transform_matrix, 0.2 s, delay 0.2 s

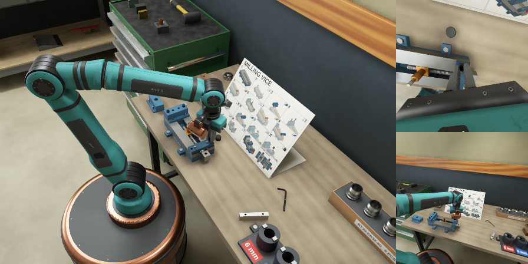R 377 -162 900, 0 0 -100, 40 -92 0, 10. Camera -142 -941 1842, 36 62 -70, 87 -50 1
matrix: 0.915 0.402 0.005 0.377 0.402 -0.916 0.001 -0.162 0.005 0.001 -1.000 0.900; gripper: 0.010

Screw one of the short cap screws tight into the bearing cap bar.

matrix: 0.999 0.043 0.004 0.377 0.043 -0.999 -0.001 -0.162 0.004 0.001 -1.000 0.901; gripper: 0.000
